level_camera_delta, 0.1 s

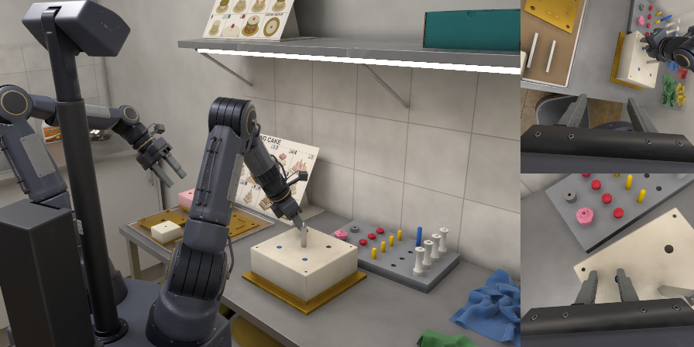R 104 626 1289, 47 87 14, 28 0 -96, 30. L -267 464 1306, 60 79 -9, 64 -55 -53, 64. Base. Camera 749, -1 33 94, 100 3 0

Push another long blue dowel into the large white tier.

R499509500500500500500 L500500500 B500500500
